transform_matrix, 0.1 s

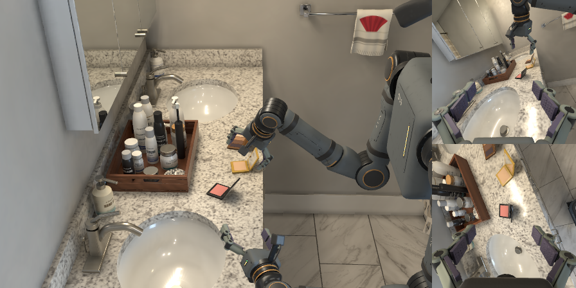R 493 -289 186, 36 -38 -85, -77 40 -50, 106. L 484 39 186, 35 -94 5, -85 -33 -41, 106. Camera 446 1049 1106, 8 -83 -55, -100 -7 -4
right matrix: -0.529 -0.769 0.358 0.493 -0.836 0.400 -0.377 -0.289 0.147 -0.499 -0.854 0.186; gripper: 0.106
left matrix: -0.397 -0.850 0.346 0.484 -0.102 -0.334 -0.937 0.039 0.912 -0.407 0.046 0.186; gripper: 0.106

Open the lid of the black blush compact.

done
